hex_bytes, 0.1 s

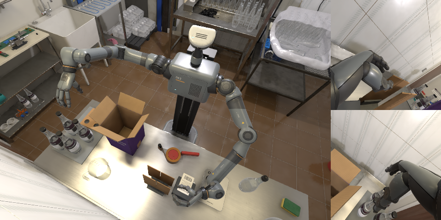R -460 712 550, 2 98 -20, -27 -19 -94, 96, tips 17 -13 122, 29 106 123, 6 107 125, -18 107 121. L 105 975 133, -90 6 44, 44 2 90, 34, tips 17 -21 124, 26 -71 125, 6 -72 125, -15 -72 121. Base. Camera 1195, 4 83 56, 100 -4 0

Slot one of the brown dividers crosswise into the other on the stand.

8008008008008008000008008008008008008008008008008008008007067EE80A800800800AD98007E9800800800800800800800800800800800800800
